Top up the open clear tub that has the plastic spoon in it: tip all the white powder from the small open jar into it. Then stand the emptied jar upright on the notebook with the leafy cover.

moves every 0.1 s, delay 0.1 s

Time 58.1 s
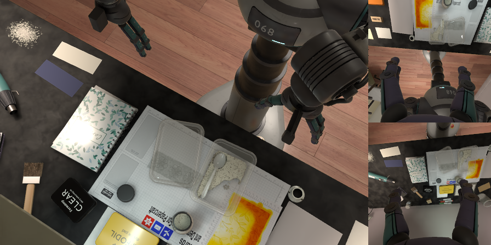C570 R472634337500600500586500450083t500450596i508549597m492549597e493607386 L539636301500600500414500551083t500550596i508451597m492451597e583607332

hold
R500502500 L500502500
R500508500e500508500 L500508500e500508500
R500516500e500517500 L500516500e500517500
R500522501e500521501 L500522501e501521500
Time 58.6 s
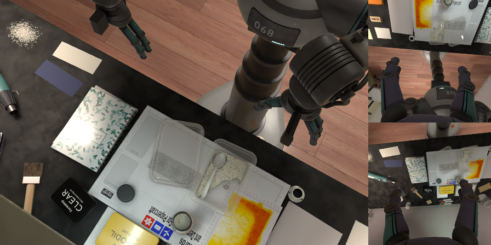C570 R472637337500600500586500449083t500450596i508549597m492549597e493608386 L539638301500600500414500551083t500550596i508451597m492451597e583608331

R500525501e500520502 L500525501e502521500
R501524500e500520502 L501524500e502520500
R501521500e500520500 L501521500e500520500
R500519500e500521500 L500519500e499520500
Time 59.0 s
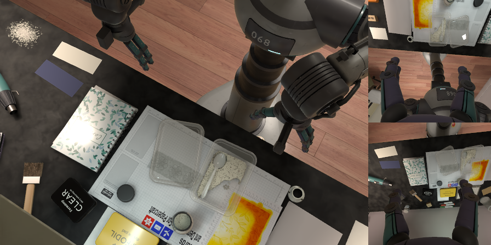C570 R472647337500600500586500449083t500450596i508549597m492549597e493617387 L539649301500600500414500551083t500550596i508451597m492451597e584617331

R500520500e500521500 L500520500e500521500
R500520500e500521500 L500520500e500521500
R500519500e500521500 L500519500e500521500
R500515501e501521498 L500515500e498521500
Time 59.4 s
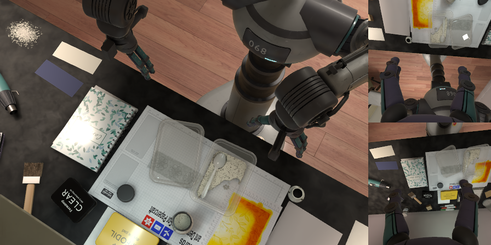C570 R472656337500600500586500449083t500450596i508549597m492549597e493626387 L539658301500600500414500551083t500550596i508451597m492451597e584626331

R500508501e501516498 L500508500e498515501
hold
L500500501
hold
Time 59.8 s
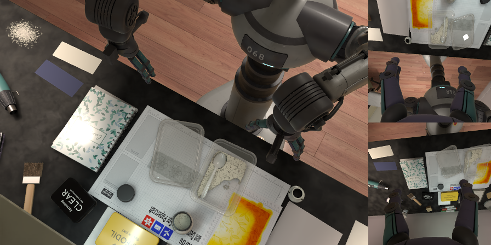C570 R472659337500600500586500450083t500450596i508549597m492549597e493632386 L539661301500600500414500551083t500550596i508451597m492451597e583633332

hold
R503505494498507499500
R506511487495515499500t500504500i500496500m500496500
R509518480492523498500t500510503i500493502m500493502
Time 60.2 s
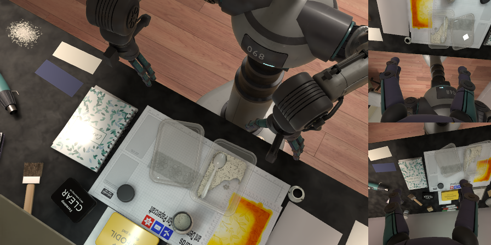C570 R473661335501600498583498444083t500450596i508549597m492549597e494632386 L539661301500600500414500551083t500550596i508451597m492451597e583632332

R511522475490529496500t500501500i500499500m500499500
R513524473489532494500t500502500i500499500m500499500
R513525473489532492500t500513502i500490502m500490502
R513526473489532491500t500498499i500501499m500501499
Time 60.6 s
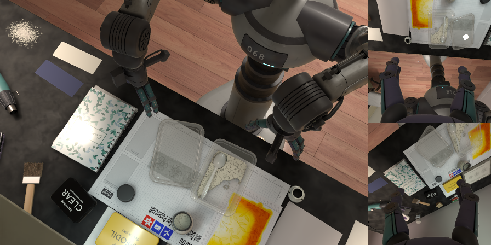C570 R477670325503598483551483416079t500455597i508545598m492545598e496632384 L539661301500600500414500551083t500550596i508451597m492451597e583632332

R512526473489532490500t500504501i500497501m500497501
R512526473490531488500t500493497i500505498m500505498
R512527474490531487500t500496498
R512527474490530486500
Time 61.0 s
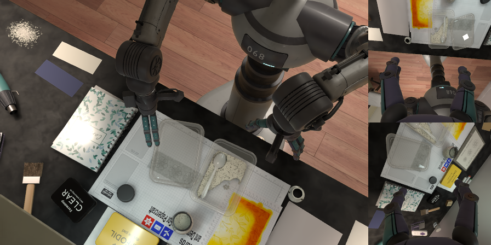C570 R483681313507594466504465406074t500458597i508543598m492543598e499633380 L539661301500600500414500551083t500550596i508451597m492451597e583632332

R512527475490530484500
R512528475491529483500
R511529475491528482500
R511529475491527481500
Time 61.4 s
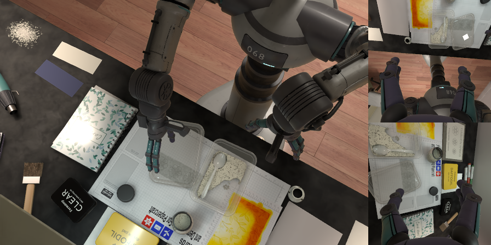C570 R488694301510586450456458421079t500454596i508545597m492545597e500636374 L539661301500600500414500551083t500550596i508451597m492451597e583632332

R511529476492526479500
R510530477492526478500
R509531478492525477500
R508532479492524476500
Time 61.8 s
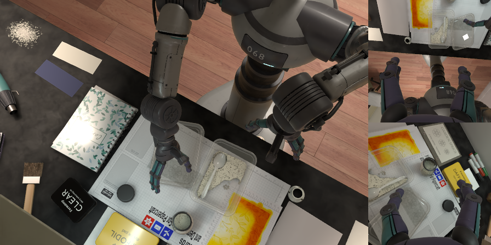C570 R493706291512575436418471451080t500454596i508545597m492545597e497644366 L539661301500600500414500551083t500550596i508451597m492451597e583632332

R507532480492522477500
R505527485494517481500
R502518490496511486500
R501509496498506493500
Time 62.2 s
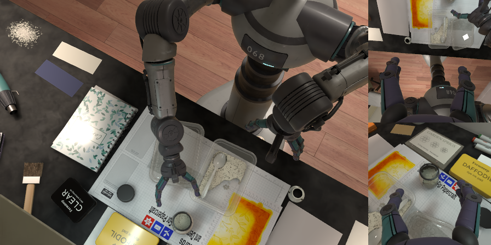C570 R495719283514565425402497479080t500454596i508545597m492545597e487658361 L539661301500600500414500551083t500550596i508451597m492451597e583632332

R501503499499502498500
hold
R500499500
hold
hold
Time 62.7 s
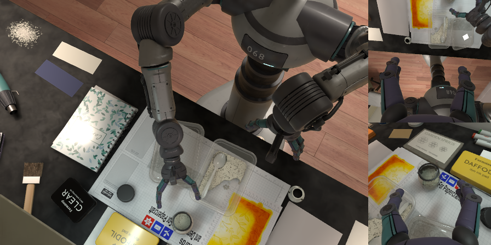C570 R495720283514563424402500482080t500454596i508545597m492545597e485662361 L539661301500600500414500551083t500550596i508451597m492451597e583632332

R501504494t500503500i500498500m500498500
R502508488i500499500m500499500
R502512484t500510502i500493502m500493502
R502514482t500501500i500499500m500499500
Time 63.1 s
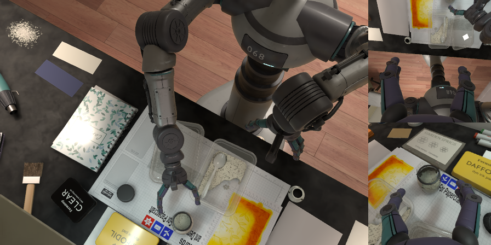C570 R496722279514563424402500482076t500457596i508544597m492544597e487664359 L539661301500600500414500551083t500550596i508451597m492451597e583632332

R502515482t500503501i500496501m500496501
R503514483t500511501i500490501m500490501
R503511487t500498499i500501499m500501499
R502507492t500501500i500499500m500499500
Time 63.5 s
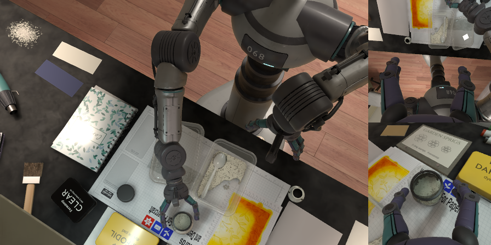C570 R497729272514563424402500482061t500465598i508537598m492537598e494673353 L539661301500600500414500551083t500550596i508451597m492451597e583632332

R501503496t500493499i500505499m500505499
Rt500496499
Ri500502499m500502499
hold
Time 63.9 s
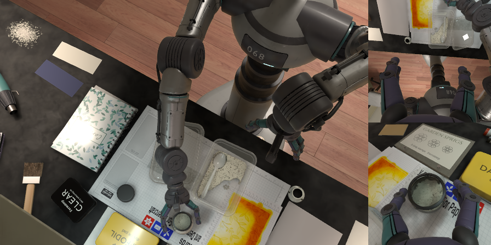C570 R497730270514563424402500482070t500459597i508541597m492541597e497676351 L539661301500600500414500551083t500550596i508451597m492451597e583632332

Rt500503500
Rt500506500i500496500m500496500
Ri500495500m500495500
Ri500495500m500495500
Ri500495500m500495500
Ri500495500m500495500
Rt500501500i500495500m500495500
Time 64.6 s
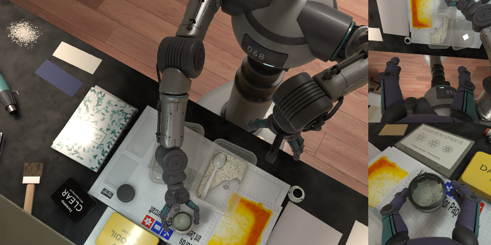C570 R497730270514563424402500482059t500464596i508535597m492535597e497676351 L539661301500600500414500551083t500550596i508451597m492451597e583632332

Rt500502500i500495500m500495500
Rt500503500i500495500m500495500
Rt500503500i500495500m500495500
Rt500504500i500495500m500495500
Rt500504500i500495500m500495500
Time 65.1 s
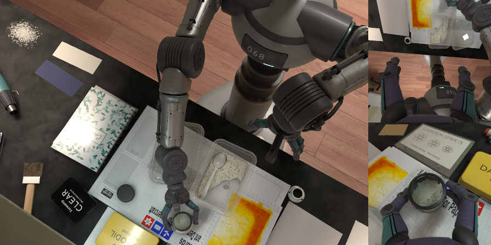C570 R497730270514563424402500482051t500467596i508529597m492529597e497676351 L539661301500600500414500551083t500550596i508451597m492451597e583632332

Rt500499500i500495500m500498500
Ri500495500m500501500
Rt500504500i500498500m500497500
Rt500514499i500494499m500491499
Rt500521497i500489498m500486498
Rt500521496i500486497m500485497
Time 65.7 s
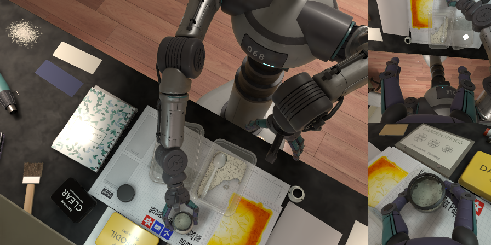C570 R497730270514563424402500482046t500468596i508525597m492526597e497676351 L539661301500600500414500551083t500550596i508451597m492451597e583632332

R500499500t500521496i500485497m500483497
R500491500i500484496m500483496
R500481501500500499500
R501472502502500496500
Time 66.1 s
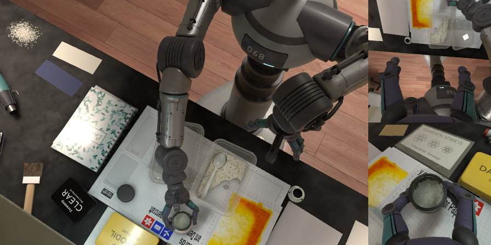C570 R497729270514563424402500482044t500470596i508524597m492526597e497675351 L539661301500600500414500551083t500550596i508451597m492451597e583632332

R502467503504500492500
R507469506506500488500
R512474510507500485500
R518479515508500484500
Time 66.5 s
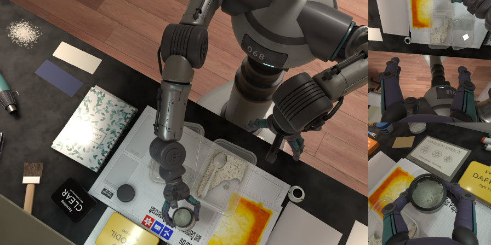C570 R499716272521565427402512482044t500470596i508524597m492526597e499666353 L539661301500600500414500551083t500550596i508451597m492451597e583632332

R522483519508500484500
R525487523509499484500
R527490525509499485500
R530494527509500485500
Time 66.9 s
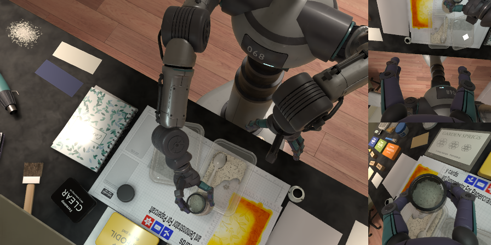C570 R508709280537567436408537485044t500470596i508524597m492526597e499656357 L539661301500600500414500551083t500550596i508451597m492451597e583632332

R531497528508500485500e499483511
R532500528508500484500
R532502528509500484500
R531504527510499485500
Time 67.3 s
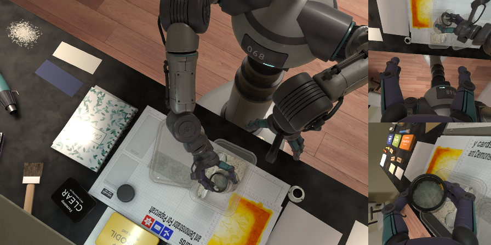C570 R521708291552564444419558491044t500470596i508524597m492526597e498649362 L539661301500600500414500551083t500550596i508451597m492451597e583632332

R528506526509499486500
R523506521507500487500
R516505515506500490500
R509503508504500495500
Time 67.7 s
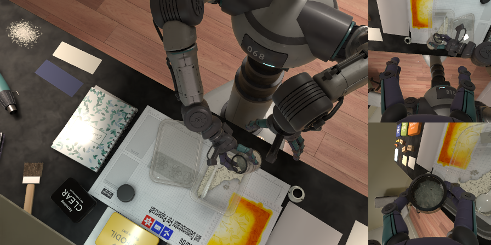C570 R533710302566558452433574499044t500470596i508524597m492526597e494649364 L539661301500600500414500551083t500550596i508451597m492451597e583632332

hold
hold
hold
hold
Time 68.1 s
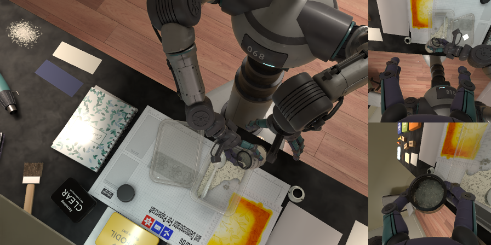C570 R536711304568557455437577502044t500470596i508524597m492526597e493649364 L539661301500600500414500551083t500550596i508451597m492451597e583632332

hold
R500500500503500495500
R500500500506501490500
R500500500508502487500
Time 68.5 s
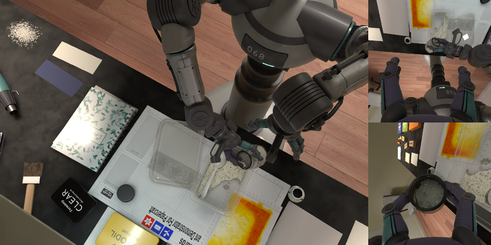C570 R536711304570556455439579503044t500470596i508524597m492526597e493650363 L539661301500600500414500551083t500550596i508451597m492451597e583632332

R500500500509502485500
R500500500510502484500
R500500500510502484500
R499499499510502485500
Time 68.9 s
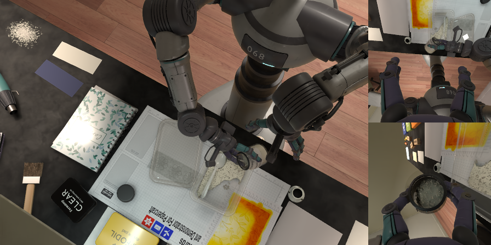C570 R536711304580546460457589516044t500470596i508524597m492526597e491654362 L539661301500600500414500551083t500550596i508451597m492451597e583632332

R499499499510502485500
R499499499510502484500
R498499499510502484500
R498498499510502484500
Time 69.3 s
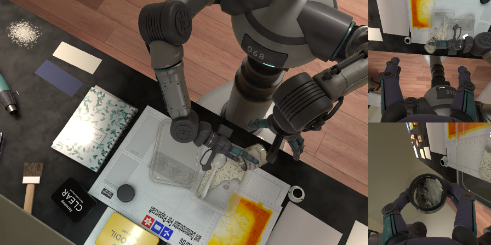C570 R536710304587532464479593531044t500470596i508524597m492526597e488659360 L539661301500600500414500551083t500550596i508451597m492451597e583632332

R499498499510502484500
R499498499509502485500
R498497499509502485500
R498496499510502484500
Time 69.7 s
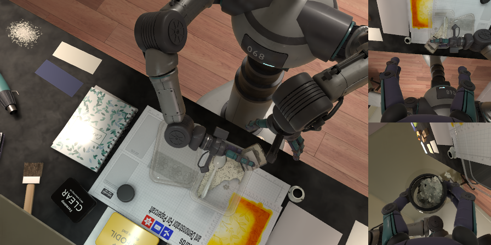C570 R535709303592516465501589545044t500470596i508524597m492526597e486665359 L539661301500600500414500551083t500550596i508451597m492451597e583632332

R498496499510502484500
R498496498510502484500
R497496498510502484500
R497495498510502485500
